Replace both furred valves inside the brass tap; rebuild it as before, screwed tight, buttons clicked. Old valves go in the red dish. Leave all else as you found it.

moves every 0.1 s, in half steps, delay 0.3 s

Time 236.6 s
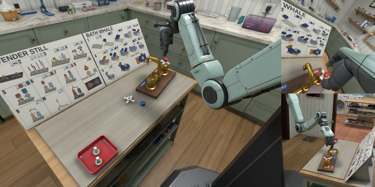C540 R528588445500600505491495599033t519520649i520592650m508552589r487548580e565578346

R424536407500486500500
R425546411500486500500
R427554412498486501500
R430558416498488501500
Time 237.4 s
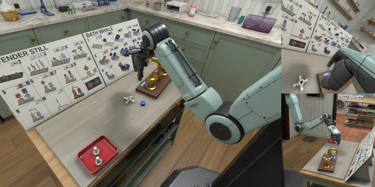C540 R495603405500600505471495596031t519521649i520591650m508552589r487548580e563586321

R494534493
R499512498
hold
hold
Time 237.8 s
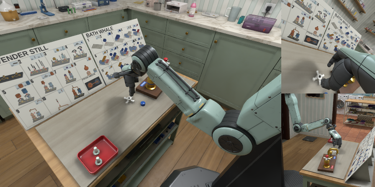C540 R487617396499600505467495594031t519521649i520591650m508552589r487548580e566587315

R502520501i500499500
R503542503500498500500t500504500i500495500
R501548502t500505500
R498542501501498502500i500494500
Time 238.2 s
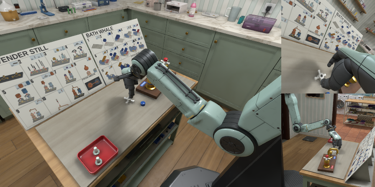C540 R487619396499600505466495594031t519521649i520591650m508552589r487548580e567587315

R500534500t500504500i500494500
R502524499t500504500i500494500
R502512499t500504500i501494500
Rt500504500i501494500
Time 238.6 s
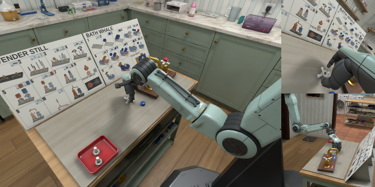C540 R487628396499600505465495594025t519526649i520586650m508552589r487548580e569588314

Rt500504500i501494500
Rt500505500i500494500
Rt500505500i500494500
Rt500505500i500496500
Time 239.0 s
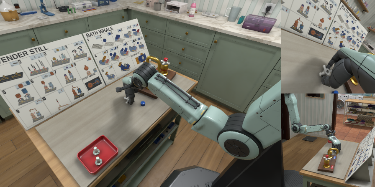C540 R487632396498600505465495594016t520530649i521579650m508552589r487548580e569588313

Rt500504499i501495498
Rt501509497i502490496m500500497r500500497
Rt501513496i502487495m500500496r500500496
hold
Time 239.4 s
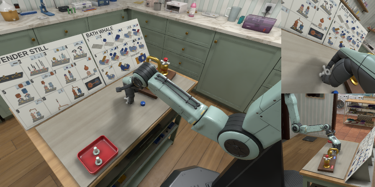C540 R487631396498600505465495594010t520534649i521574651m508552589r487548580e569588313

Ri502488497m500500496r500500496
R500496500m500500496
R498484501m500500496r500500497
R498466501500502500500m500500496r500501497
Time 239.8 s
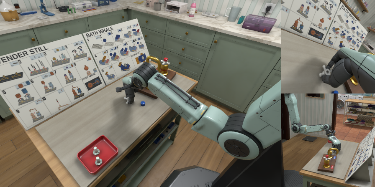C540 R487632396498600505465495594009t520534648i521572650m508552586r487548576e569588313

R502442499500504500500
R505422503500506500500m500500497r500501497
R512406511500508500500m500501497r500501497
R522398521499512498500
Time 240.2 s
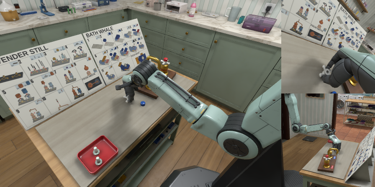C540 R487628396498600505466495594009t519535648i522572650m508553581r487549572e569588314

R538412533498512499500t502513497m500501498r500502499
R550432546498512499500
R566460556499514498500
R574482564500512500500
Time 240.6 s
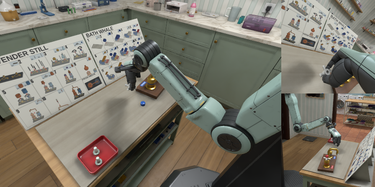C540 R490608398498600505472494596009t519535648i522572650m508554577r487550568e565587317

R574496564500510500500
R566500556502510499500
R547506541
R530508527501504498500
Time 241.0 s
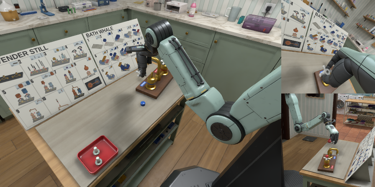C540 R504599410499600504481495598010t520535648i522572650m508554576r487552568e564586323

R516506514
hold
hold
hold
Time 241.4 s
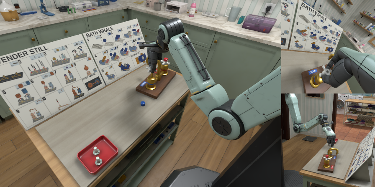C540 R515600420499600505485495599010t520535648i522572650m508554576r487552568e567585326

R500502500
R502506499
R502512499
R500516500
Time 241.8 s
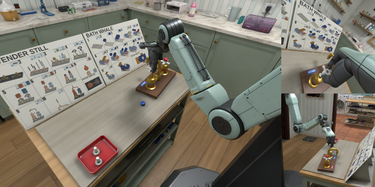C540 R515600420500600505486495599010t520535648i522572650m508554576r487552568e567585326

hold
R500504500
hold
hold
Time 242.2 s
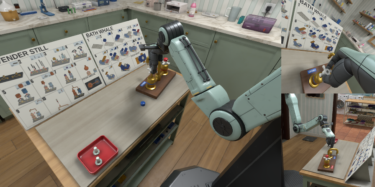C540 R516602420500600505486495599010t520535648i522572650m508554576r487552568e568586325

Rt503516495i502484494m500500501
R500504500t504528490i504473488r500499501
Rt505537485i506465483
R500504500t505538485i507465483r499500500
R500514500
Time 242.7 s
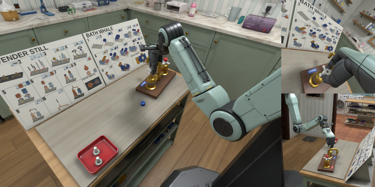C540 R516602420500600505486495599009t520535648i521572650m508554576r487552568e568586325

R500526500m500500499r500501499
R502534499i507465483
R502540499
R500542500
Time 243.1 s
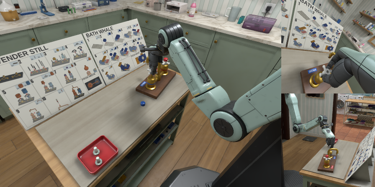C540 R516604421499600505486495599008t520535648i521571650m508554577r486551568e568586325

R500542500
R500542500
R502540499
R502542499
